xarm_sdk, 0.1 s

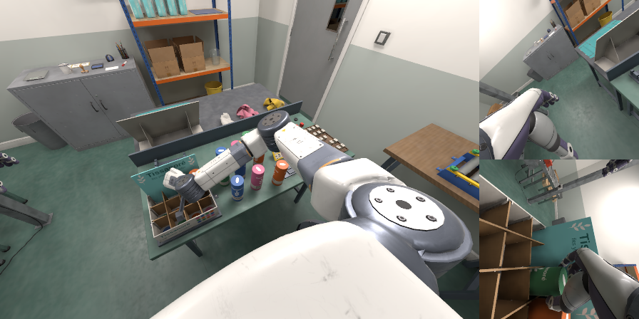R 574 -26 141, 49 -32 -81, 68 72 13, 39, tips 14 10 125, 15 83 125, 6 45 63, -10 43 56, -22 42 51. L 713 396 350, 0 0 -100, -100 0 0, 96, tips 15 12 123, 21 -106 124, 4 -106 125, -13 -107 122, -28 -104 102. Base. Camera 116 -41 737, 55 -35 -76, -53 -85 0
right.set_servo_cartesian([574.4, -26.3, 141.2, 171.2, 34.7, 131.5])
right.set_gripper_position(344)
right.move_thumb(14.0, 10.3, 124.6)
right.move_index(14.8, 82.9, 125.4)
right.move_middle(6.4, 45.3, 62.7)
right.move_ring(-10.2, 42.9, 56.0)
right.move_little(-21.8, 41.6, 51.1)
left.set_servo_cartesian([712.8, 395.9, 349.6, 180.0, 0.0, -90.0])
left.set_gripper_position(850)
left.move_thumb(15.1, 12.0, 123.1)
left.move_index(21.1, -105.6, 124.2)
left.move_middle(4.0, -106.2, 125.3)
left.move_ring(-12.5, -106.9, 121.5)
left.move_little(-28.1, -104.4, 102.2)
base.move(0.0, 0.0, 0.0)

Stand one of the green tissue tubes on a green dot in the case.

right.set_servo_cartesian([574.8, -26.3, 141.9, 171.0, 34.7, 131.4])
right.set_gripper_position(395)
right.move_thumb(15.0, 6.3, 124.6)
right.move_index(14.9, 86.9, 125.4)
right.move_middle(6.4, 43.8, 68.7)
right.move_ring(-10.3, 40.9, 60.5)
right.move_little(-21.3, 40.0, 54.1)
left.set_servo_cartesian([712.7, 395.9, 349.8, 180.0, 0.0, -90.0])
